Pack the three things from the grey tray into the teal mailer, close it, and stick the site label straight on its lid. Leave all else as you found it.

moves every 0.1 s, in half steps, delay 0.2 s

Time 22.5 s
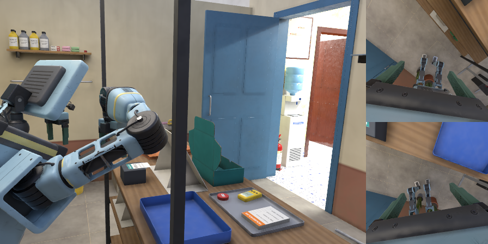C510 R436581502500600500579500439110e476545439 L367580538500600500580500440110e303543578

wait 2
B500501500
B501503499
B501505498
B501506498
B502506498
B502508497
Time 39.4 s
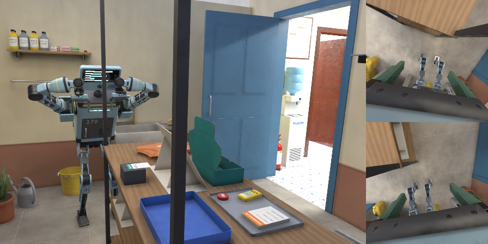C510 R314581754500600500409500459110e240545746 L379580798500600500409500458110e442543836

B501539458
B500538459
B500538459
B500538460
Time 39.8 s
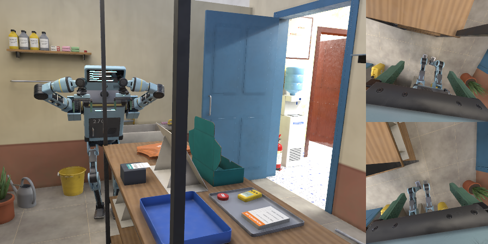C510 R316581760500600500405500469110e241545764 L385580796500600500405500469110e454543826

B501537461
B501536462
B500535463
B500534463
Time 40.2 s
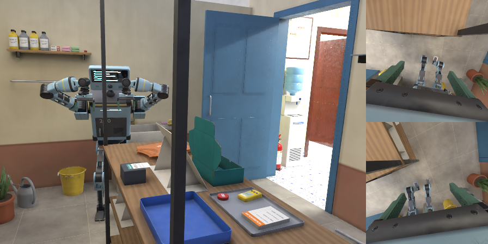C510 R319581768500600500402500483110e245545780 L393580794500600500402500482110e464543816

B500533465
B500532466
B500530468
B500529469
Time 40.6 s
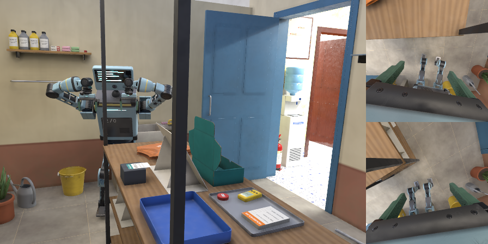C510 R322581773500600500400500492110e250545794 L398580792500600500400500492110e471543806

B500527470
B500525472
B500524475
B500522477
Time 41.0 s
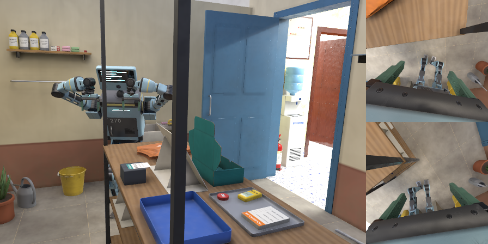C510 R324581778500600500400500501110e255545805 L402580790500600500400500501110e476543796

B500521478
B500519480
B500516482
B500514485
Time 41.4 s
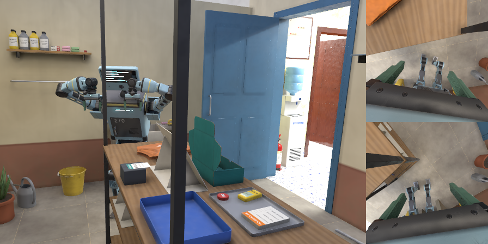C510 R328581781500600500400500509110e260545813 L406580788500600500400500508110e480543789

B500512487
B500510489
B500508492
B499506494
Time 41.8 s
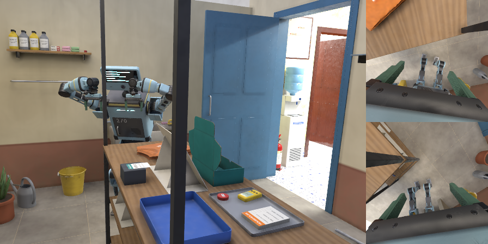C510 R329581783500600500401500513110e263545817 L407580786500600500401500512110e482543784

B499504496
hold
B500501499
B499503498
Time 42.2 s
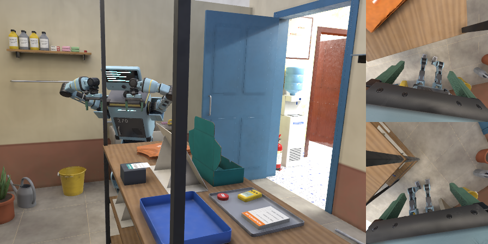C510 R329581784500600500401500514110e264545819 L408580786500600500401500513110e482543783

B497505497
B495508496
B493510495
B492512494
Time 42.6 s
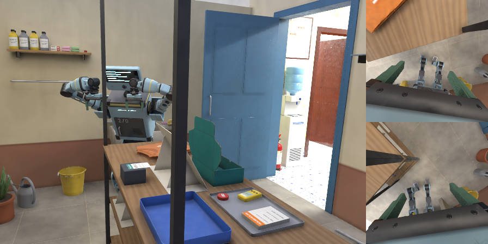C510 R331581785500600500401500514110e266545821 L409580787500600500401500514110e484543783

B490514493
B489517492
B488519491
B487521489
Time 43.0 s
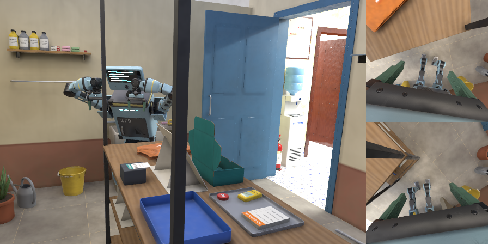C510 R335581789500600500401500517110e271545827 L414580790500600500401500516110e488543785

B486522488
B485524488
B483525487
B482527485
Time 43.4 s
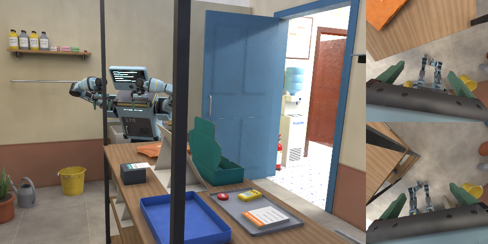C510 R343581796500600500402500520110e280545836 L421580794500600500402500519110e496543786

B481530484
B480531484
B479532484
B479533483
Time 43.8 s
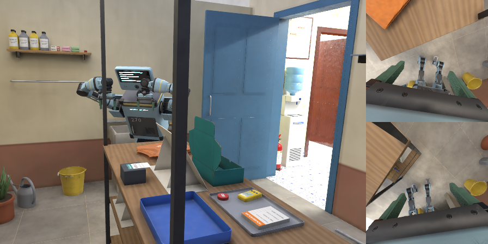C510 R353581805500600500403500525110e292545847 L432580799500600500403500524110e505543787

B478535482
B477536482
B476537481
B476538480
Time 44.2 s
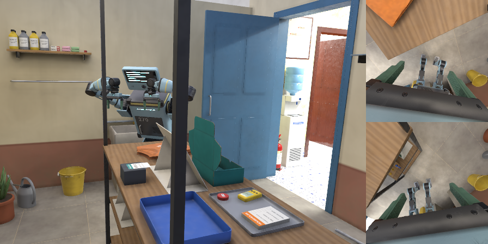C510 R368581815500600500405500530110e307545860 L445580804500600500405500530110e517543789

B475539480
B475539480
B475540480
B474540479
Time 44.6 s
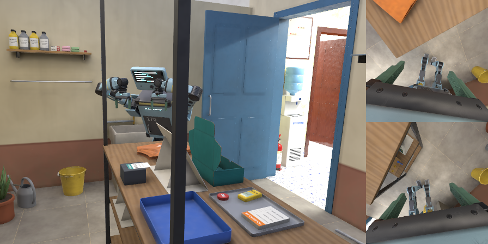C510 R383581825500600500407500536110e325545873 L460580810500600500407500536110e530543789

B474540479
B475540480
B475540480
B474540479
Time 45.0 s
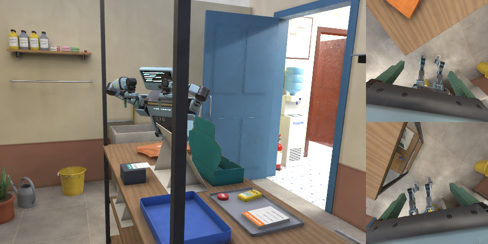C510 R397581834500600500409500541110e344545886 L473580813500600500409500541110e543543789

B475540479
B475540480
B475539480
B476537481
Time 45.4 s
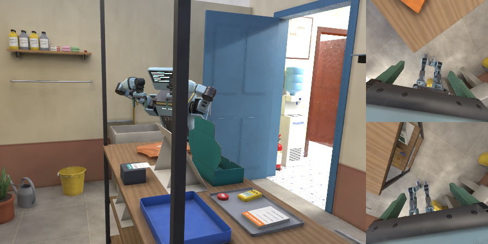C510 R415581842500600500412500548110e364545897 L490580817500600500412500547110e557543788

B477536481
B477536482
B477535482
B478534482
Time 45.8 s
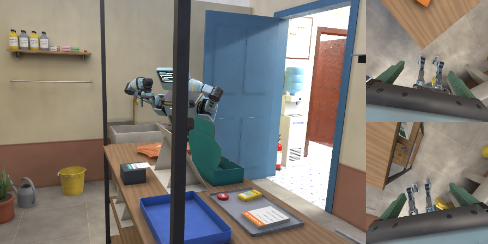C510 R429581848500600500415500552110e383545907 L502580819500600500414500552110e569543786

B479533483
B480531484
B481530485
B482528486
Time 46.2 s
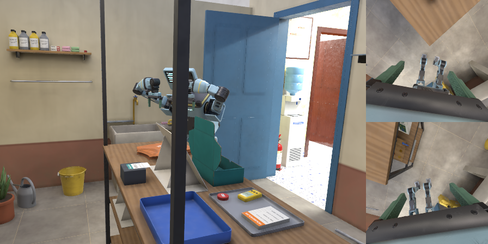C510 R445581854500600500418500557110e401545914 L516580820500600500418500557110e580543784

B483526486
B484524487
B485523488
B487521489
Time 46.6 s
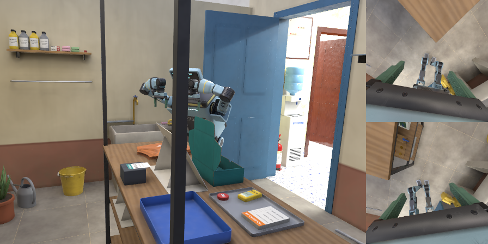C510 R456581857500600500420500561110e415545920 L526580821500600500420500560110e589543782

B488519491
B489517492
B490515492
B492512493
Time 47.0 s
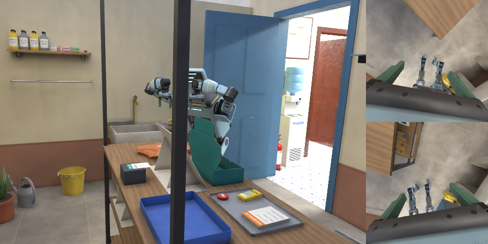C510 R465581859500600500422500563110e426545923 L533580821500600500422500562110e595543780

B493510495
B495508496
B496506497
hold
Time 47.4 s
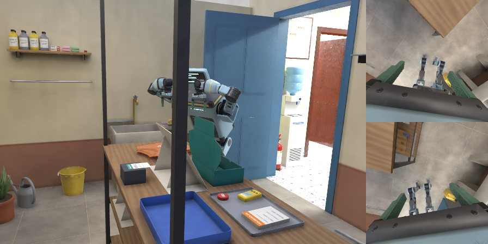C510 R469581860500600500423500564110e432545925 L537580821500600500423500563110e598543779

B499501499
hold
hold
hold
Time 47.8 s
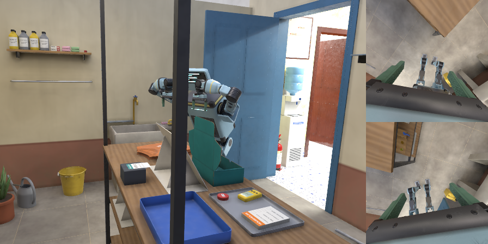C510 R469581860500600500423500564110e433545925 L537580821500600500423500564110e599543779

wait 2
B500502499
B501504499
B501506498
B501507498
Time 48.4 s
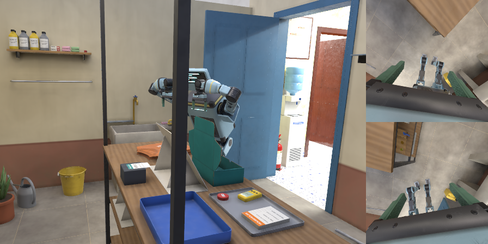C510 R470581860500600500424500564110e433545925 L538580820500600500423500564110e599543778

B501508497
B502510497
B502511497
B502512496
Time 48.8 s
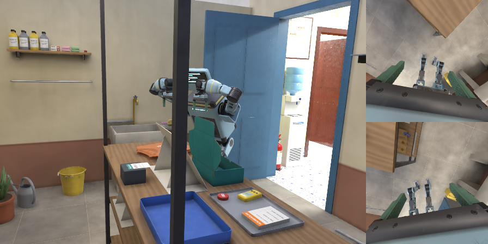C510 R472581858500600500424500565110e436545923 L539580818500600500424500565110e601543775

B502514496
B502516495
B503517495
B503518494
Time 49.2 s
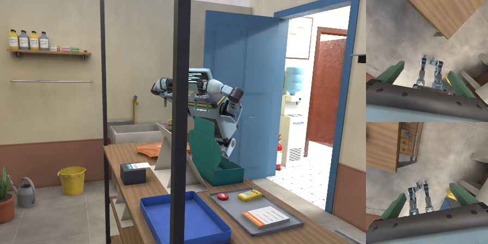C510 R475581855500600500425500566110e440545920 L542580814500600500424500566110e603543770

B503520494
B503521493
B504522493
B504523493
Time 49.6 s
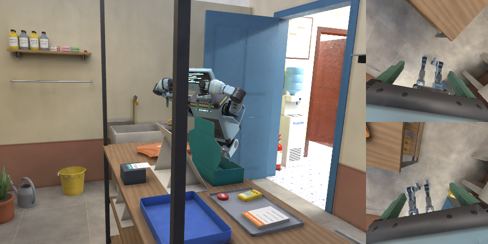C510 R481581849500600500426500568110e446545916 L547580807500600500426500567110e606543763

B504525493
B504526492
B505527491
B505528491
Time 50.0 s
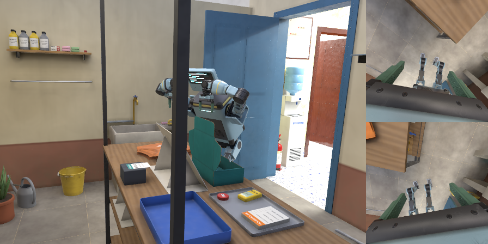C510 R486581844500600500428500569110e454545910 L551580800500600500427500569110e610543754

B505529491
B505530491
B505531490
B505533490
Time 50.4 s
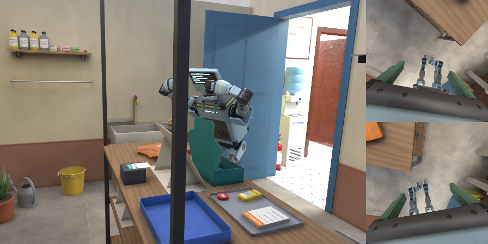C510 R494581835500600500430500571110e462545904 L557580789500600500429500571110e614543743

B506533490
B506534489
B506535489
B506535489
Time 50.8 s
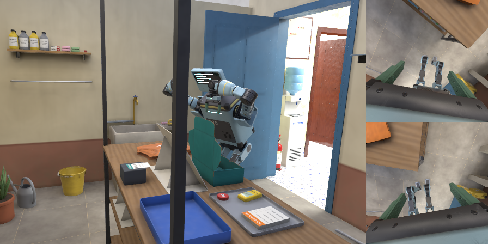C510 R500581827500600500432500573110e472545896 L562580779500600500432500573110e618543730

B506536489
B506537489
B506538488
B506538488
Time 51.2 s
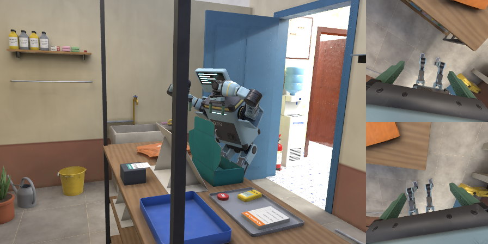C510 R509581816500600500435500576110e482545887 L569580766500600500434500575110e623543716

B507538488
B507539488
B507539488
B506539488
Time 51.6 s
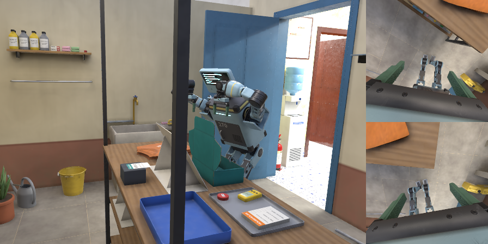C510 R517581805500600500438500578110e493545877 L575580752500600500437500578110e627543700

B506540487
B507540487
B507540488
B507540488
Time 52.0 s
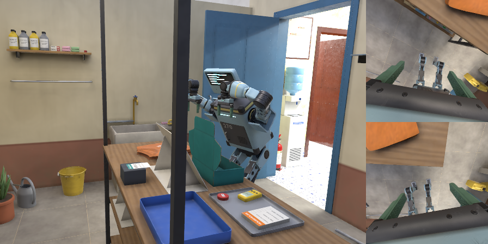C510 R525581793500600500441500581110e503545866 L581580738500600500440500580110e630543685

B507541487
B507541487
B507540488
B507540488
